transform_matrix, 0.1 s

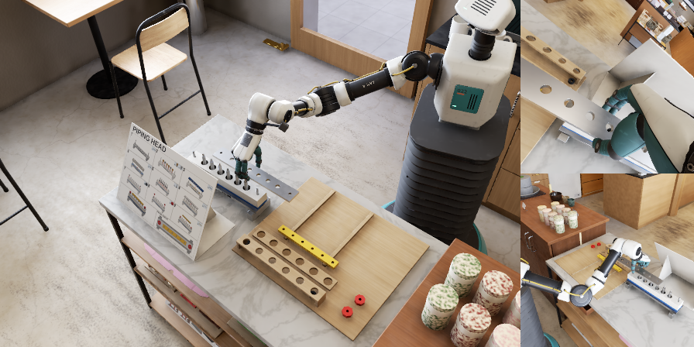R 528 -588 965, 1 6 -100, 96 -27 0, 45, tips 15 15 124, 23 75 125, 6 75 125, -10 42 56, -22 42 51. Base. Camera 1531 -27 2160, -61 -32 -73, -41 91 -6
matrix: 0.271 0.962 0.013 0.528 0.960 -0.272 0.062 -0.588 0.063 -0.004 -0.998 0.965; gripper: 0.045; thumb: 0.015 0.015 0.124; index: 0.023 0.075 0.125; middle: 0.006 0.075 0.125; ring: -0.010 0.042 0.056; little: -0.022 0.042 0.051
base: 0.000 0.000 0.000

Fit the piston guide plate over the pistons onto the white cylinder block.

matrix: 0.263 0.965 0.015 0.530 0.962 -0.263 0.069 -0.636 0.071 -0.003 -0.998 0.969; gripper: 0.030; thumb: 0.016 0.035 0.120; index: 0.022 0.065 0.124; middle: 0.006 0.065 0.122; ring: -0.010 0.042 0.057; little: -0.021 0.041 0.051
